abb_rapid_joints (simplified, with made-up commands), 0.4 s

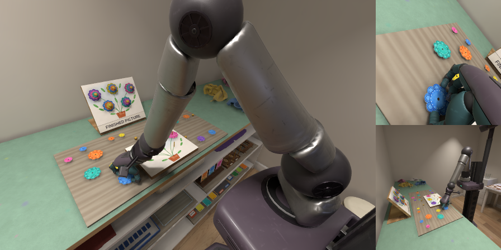R joints -52 47 -18 112 -32 -17 40, 442 314 9, -2 -1 -100, 79 61 -2, 29, tips 16 16 108, 16 77 108, 6 43 70, -10 40 62, -21 40 56. Torso joints 743. Base. Camera -3 366 542, 69 -47 -56, -51 -86 9
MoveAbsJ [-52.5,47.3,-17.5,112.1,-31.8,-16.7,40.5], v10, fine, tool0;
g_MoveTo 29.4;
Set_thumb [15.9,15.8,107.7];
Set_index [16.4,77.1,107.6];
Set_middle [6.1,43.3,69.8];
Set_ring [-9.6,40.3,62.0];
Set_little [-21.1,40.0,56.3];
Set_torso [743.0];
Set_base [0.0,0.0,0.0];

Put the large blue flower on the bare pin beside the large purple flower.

MoveAbsJ [-52.6,43.1,-18.1,114.1,-31.7,-15.7,40.2], v50, fine, tool0;
g_MoveTo 14.3;
Set_thumb [16.0,25.3,105.8];
Set_index [17.3,67.5,104.7];
Set_middle [6.1,43.3,65.3];
Set_ring [-9.5,40.8,58.3];
Set_little [-21.0,40.2,53.9];
Set_base [-0.1,-0.2,0.0];
